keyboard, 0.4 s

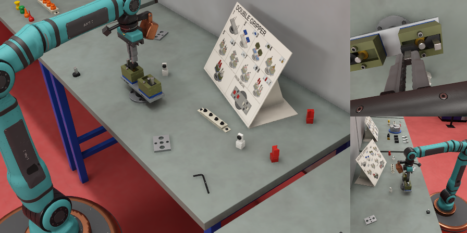R -236 966 1606, -1 100 -1, -57 0 82, 10. Base. Camera 1119, -5 62 79, 100 8 0

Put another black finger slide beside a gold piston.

> d2 f14 w2 k2 j3 x10
